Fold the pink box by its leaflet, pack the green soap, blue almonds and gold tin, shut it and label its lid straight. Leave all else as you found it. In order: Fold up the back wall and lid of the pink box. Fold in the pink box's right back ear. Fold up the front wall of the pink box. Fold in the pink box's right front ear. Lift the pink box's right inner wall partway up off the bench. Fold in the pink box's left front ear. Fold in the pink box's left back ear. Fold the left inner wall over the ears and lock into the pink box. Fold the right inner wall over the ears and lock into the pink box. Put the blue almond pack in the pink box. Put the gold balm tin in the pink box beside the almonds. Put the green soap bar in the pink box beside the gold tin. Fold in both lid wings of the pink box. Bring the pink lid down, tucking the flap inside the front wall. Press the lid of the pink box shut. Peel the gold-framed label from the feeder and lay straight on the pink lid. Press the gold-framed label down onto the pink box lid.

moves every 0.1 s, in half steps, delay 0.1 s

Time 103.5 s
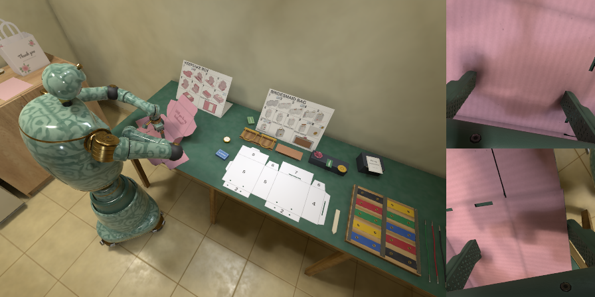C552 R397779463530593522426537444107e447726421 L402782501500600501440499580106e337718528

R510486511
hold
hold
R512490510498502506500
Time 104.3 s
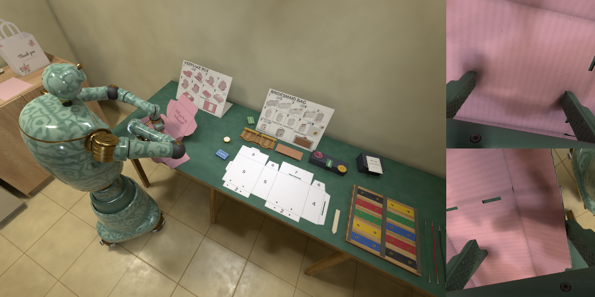C552 R399774464520597514423524441106e451720418 L402782501500600501440499580106e337718528

R533486512489502517485
R533490507491500513500
R533492504495500508485
R534496503
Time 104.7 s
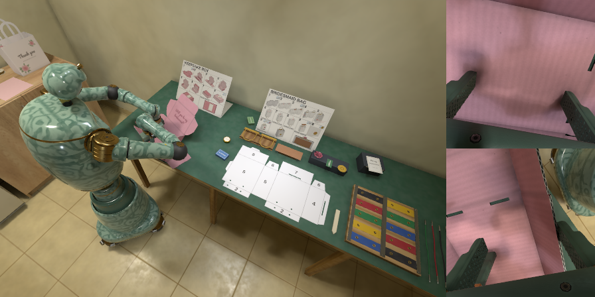C552 R405770466505600504420507440087e454716413 L402782501500600501440499580106e337718528

R534502505500500500488
R534512510
R532520516
R535526520
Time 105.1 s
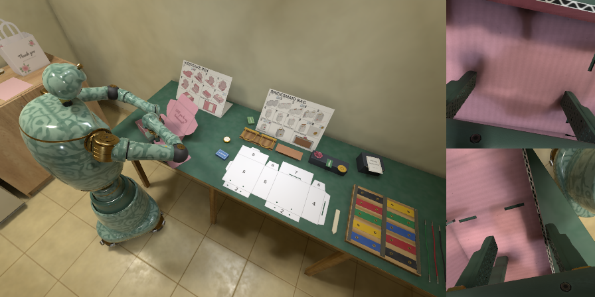C552 R411770467503600503420505440061e455716409 L402782501500600501440499580106e337718528

R531528518
R507510497 L495522497
R483490470 L495520497
R474488441500502500500e504498467 L495518497
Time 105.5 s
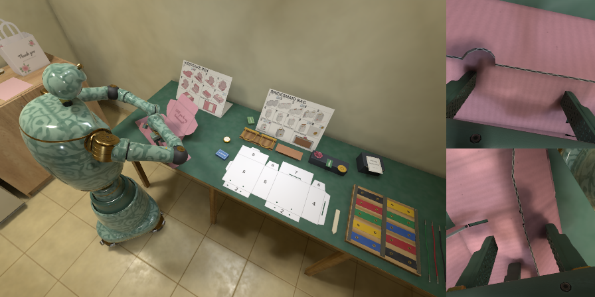C552 R416775470503600503420504440061e454717408 L402782501500600501440499580106e337718528

R477500421496500502500
R499512416495500504500
R525518424497502505497
R547508456503508509500
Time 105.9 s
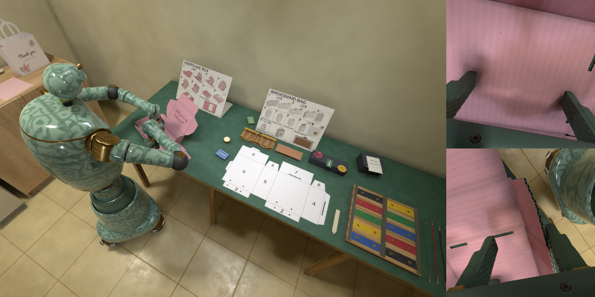C552 R411773456502600502420503440060e456717397 L402782501500600501440499580105e337718528

R557496496510516514490
R551492524515522514500
R537492538516526515484
R515494540515528517500
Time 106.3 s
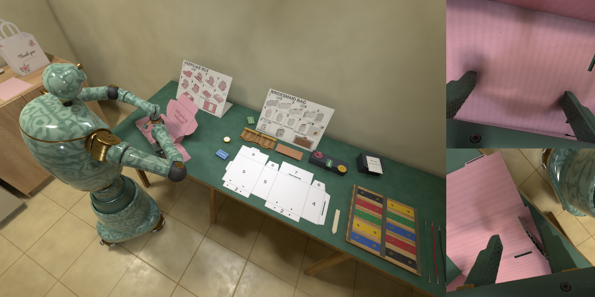C552 R423774450494599509414499449048e456713381 L402782501500600501440499580105e337718528

R494492539514528519481
R476490537513528518500
R457492537511530519486 L497518498
R446502539509530520500
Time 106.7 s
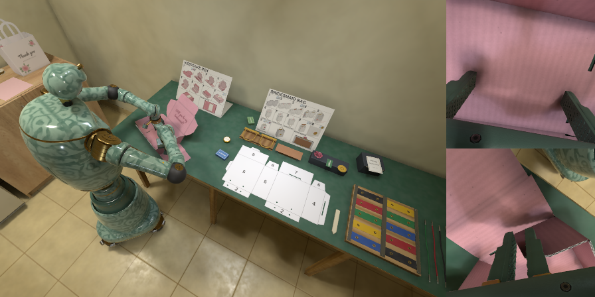C552 R422772459484596521406491468013e456713380 L402782501500600501440499580106e337718528

R444514540507528519500
R445522534506524516500
R450522523504518512500
R455520511502514511500
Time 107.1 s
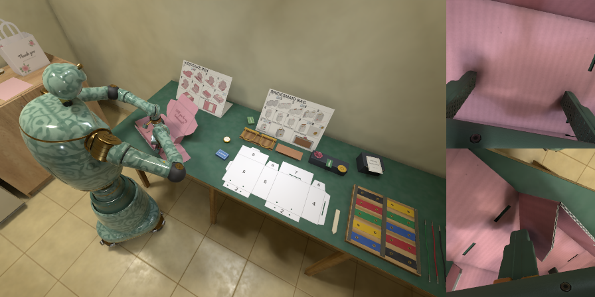C552 R412774466477593530403481486000e454720385 L402782501500600501440499580106e337718528

R466516504503514509500
R509494508503510507500
R548466514501504503500
R551442509494512498500
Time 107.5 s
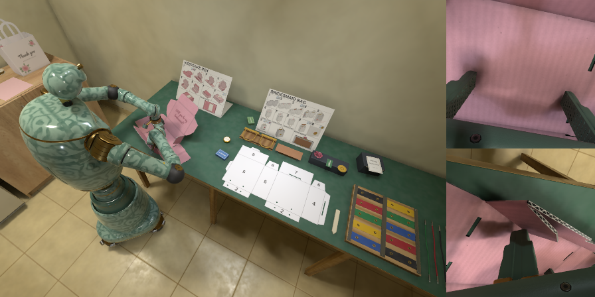C552 R405777469474590535404473498000e452724385 L402782501500600501440499580106e337718528

R535430501488522497500
R528432490483528496500
R530440479482532495500
R540466464482534495500
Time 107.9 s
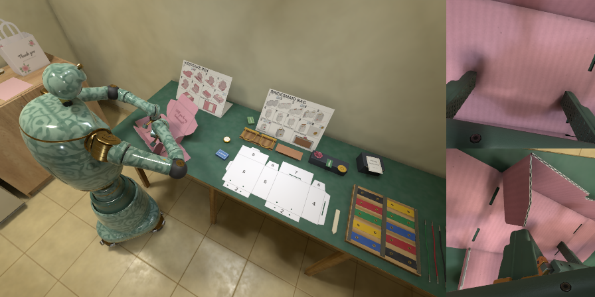C552 R414763469480593532404475514000e457714387 L402782501500600501440499580106e337718528

R550490451482532498500
R557504444482532498500
R561508442483532496500
R558514442482532495500
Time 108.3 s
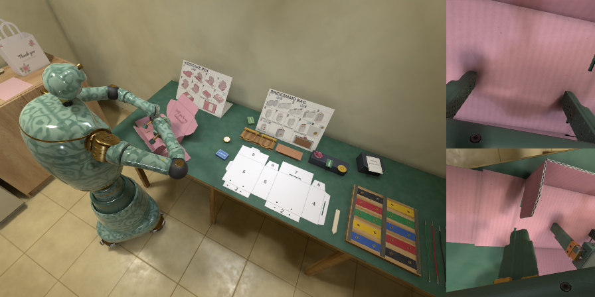C552 R423758461489596524409480537000e458706380 L402782501500600501440499580106e337718528

R557520441482532495500
R552530441483532496500
R549540441483532496500
R546550444482532495500
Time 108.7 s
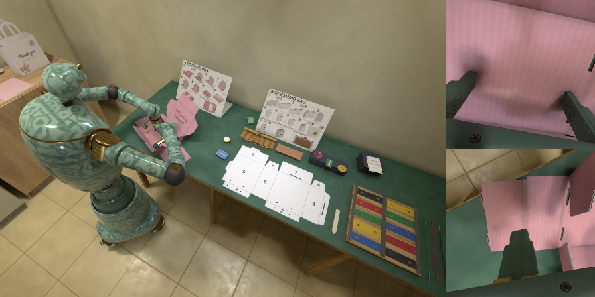C552 R436762448496599513421489561000e456702370 L402782501500600501440499580106e337718528

R541556448482530495500
R528564463488522497500
R515570481494512498500
R506558494
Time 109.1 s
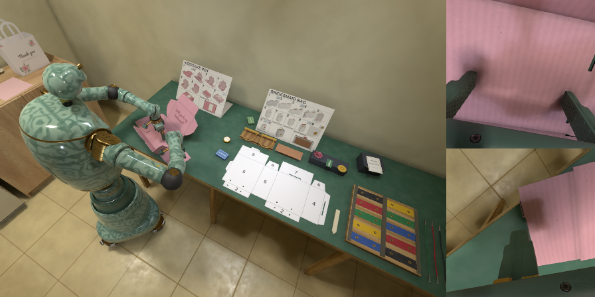C552 R445775435501600500439501579000e455703366 L402782501500600501440499580106e337718528

R502534501
R499516502
hold
hold
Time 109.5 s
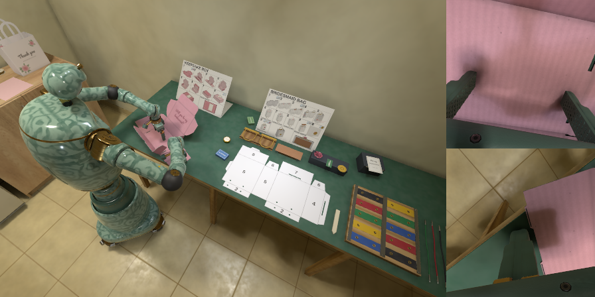C552 R446783434501600499440502580000e454706367 L402782501500600501440499580106e337718528

R508504510500496500500
R517504518500494500500
R518502524500494500500
R513502520
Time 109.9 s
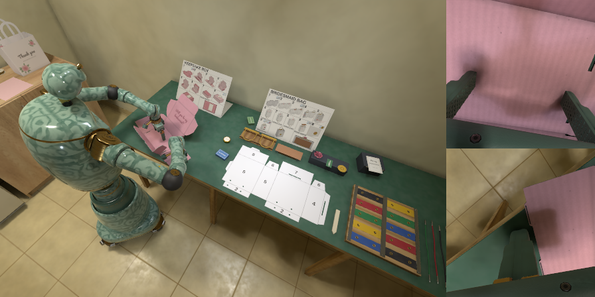C552 R448783435501600498438502579000e455707368 L402782501500600501440499580106e337718528

R505502515501498498500 L497520498
R498502511
R494502510
R494502510
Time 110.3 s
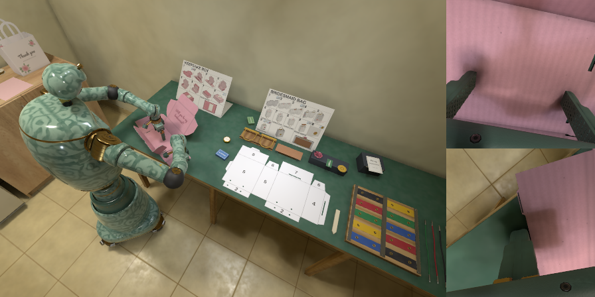C552 R449783438502600498437502577000e455708370 L402782501500600501440499580106e337718528

hold
hold
R495486508
R495470508
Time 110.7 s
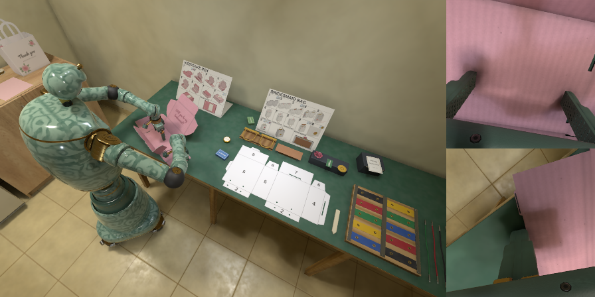C552 R449783438502600498437503577000e455708371 L402782501500600501440499580106e337718528

R492462512503498502500
R491460513504498505500
R489462517509500508500
R485466519516500512500
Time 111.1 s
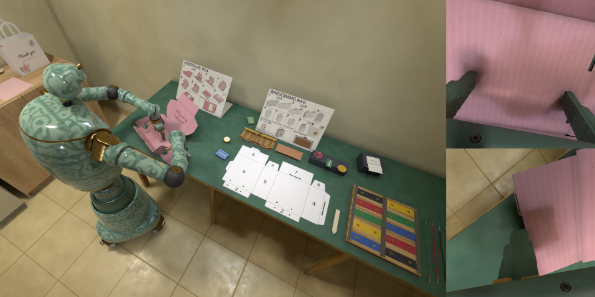C552 R448776440501600499436502577000e456706371 L402782501500600501440499580106e337718528

R482472524521500516500
R478478526525500521500
R475484532527500524500
R470488535527500524500
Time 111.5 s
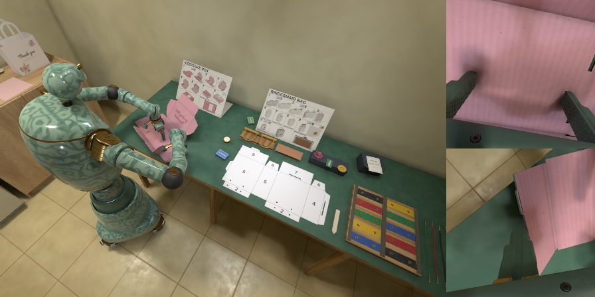C552 R445771443492599510437488576000e455703366 L402782501500600501440499580106e337718528

R467488541528500523500
R466482542530500524500
R467478541530500524500
R467478541528500523500
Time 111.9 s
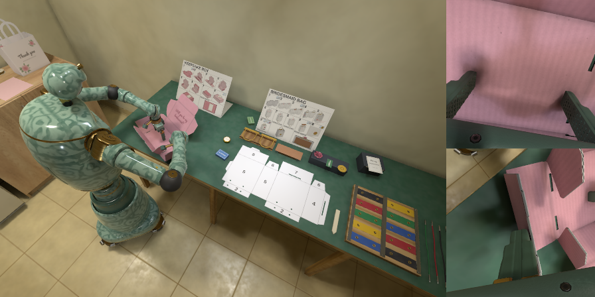C552 R438767452473591532442458570000e454702363 L402782501500600501440499580106e337718528

R466480542527500524500
R465482544527500524500
R465486544526500522500
R464490546526500522500
